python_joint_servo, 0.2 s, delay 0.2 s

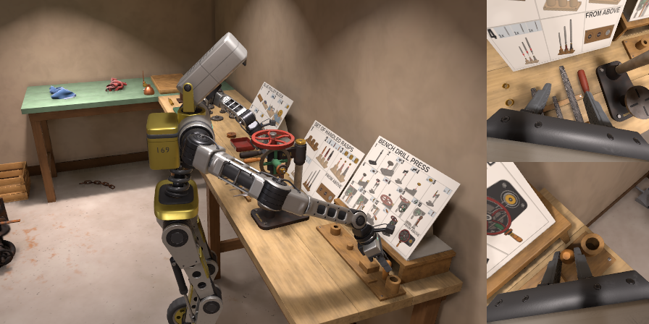R joints 73 44 -99 48 -109 34 38, 656 -451 72, 58 -18 -80, -31 -95 0, 24. L joints 68 73 -84 139 -132 64 55, 391 212 174, 51 -17 -84, -31 -95 0, 62. Torso joints 463. Base. Camera 14 -1520 1005, 13 89 -44, 99 -14 1
right.servo_j([1.282, 0.762, -1.720, 0.839, -1.910, 0.598, 0.669])
right.gripper.move(0.024)
left.servo_j([1.192, 1.272, -1.465, 2.418, -2.299, 1.120, 0.963])
left.gripper.move(0.062)
torso.move(0.463)
base.move(0.000, 0.000, 0.000)

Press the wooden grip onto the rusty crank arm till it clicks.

right.servo_j([1.327, 0.880, -1.676, 0.995, -1.860, 0.600, 0.626])
right.gripper.move(0.000)
left.servo_j([1.193, 1.271, -1.465, 2.420, -2.299, 1.121, 0.964])
